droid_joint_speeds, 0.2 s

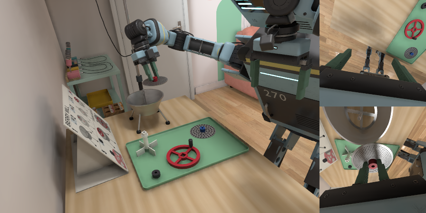R joints 154 69 -103 90 -57 104 -69, 456 -404 1112, -5 34 -94, -99 -12 1, 23. L joints 158 31 -91 99 -53 103 -108, 414 124 1185, 0 0 -100, 0 -100 0, 110. Torso joints 386. Base. Camera 933 425 1442, -45 -77 -45, -82 56 -14

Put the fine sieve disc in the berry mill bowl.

[-0.13, 0.16, 0.01, -0.52, -0.27, 0.06, -0.16, 1.00, 0.00, 0.00, 0.00, 0.00, 0.00, 0.00, 0.00, 0.00, 0.000, 0.000, 0.000, 0.00]
